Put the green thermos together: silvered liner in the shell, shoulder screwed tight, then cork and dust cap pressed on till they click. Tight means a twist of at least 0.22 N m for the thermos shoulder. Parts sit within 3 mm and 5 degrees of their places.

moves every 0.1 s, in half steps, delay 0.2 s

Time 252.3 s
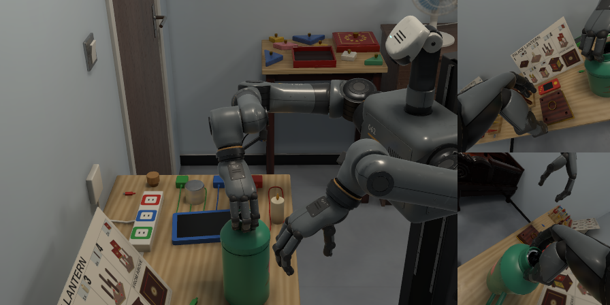C530 R503696519500600499513499401045t515516623i526576625m506579625r485569621e511673627 L530678465501600500597499523070t517496623i528410625m506410625r484410621e638649452

R502520504504602498500t505536489m500483496
R502520502506602497500
R502522502506602495500
R502522502504602496500
R502522500504602496500
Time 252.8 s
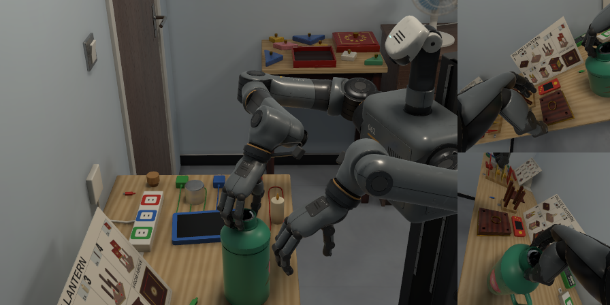C530 R502697519499600498427498432045t515517623i526576625m506580625r485569621e511667629 L529678465501600500597499523070t517496623i528410625m506410625r484410621e637649452

R502522500506596495500 L498500500
R502522500506584495500
R502522502503562494500
R502522502501530494500
hold
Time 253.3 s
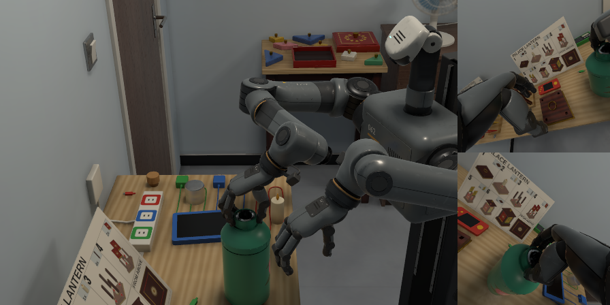C530 R502697519497600499401498511044t515517623i526576625m506580625r485569621e512663608 L529679465501600500597499523070t517496623i528410625m506410625r484410621e637649452

hold
hold
R500508502t503521496i499487498m500490499e502482504
R498498502t500502500i500499500m500499500e505466508
R498496502t500499500i500501500m500501500r500501500e504474504
